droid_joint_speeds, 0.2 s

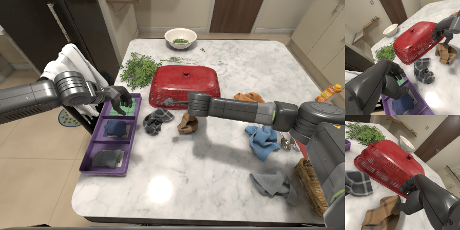R joints 68 29 -90 101 22 -77 87, 524 -83 94, 13 -2 -99, 99 -10 14, 28, tips 15 25 124, 21 68 125, 4 69 125, -13 69 122, -28 70 110. L joints 81 61 -92 118 57 -51 55, 456 185 175, -5 -17 -98, -96 26 0, 26, tips 15 -27 124, 21 -68 125, 4 -68 125, -12 -68 122, -28 -69 109. Torso joints 318. Base. Head 0 52. Camera 79 1 641, 60 0 -80, 0 -100 0

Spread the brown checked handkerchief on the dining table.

[-0.13, -0.07, -0.03, -0.13, -0.18, 0.03, 0.11, 0.71, 0.000, 0.000, 0.000, 0.000, 0.000, 0.000, 0.000, 0.000, 0.000, 0.000, 0.000, 0.000, 0.000, 0.000, 0.000, 0.00, 0.00, 0.00, 0.00, 0.00, 0.00, 0.00, 0.73, 0.000, 0.000, 0.000, 0.000, 0.000, 0.000, 0.000, 0.000, 0.000, 0.000, 0.000, 0.000, 0.000, 0.000, 0.000, 0.000, 0.000, 0.000, 0.00, 0.00, 0.00]
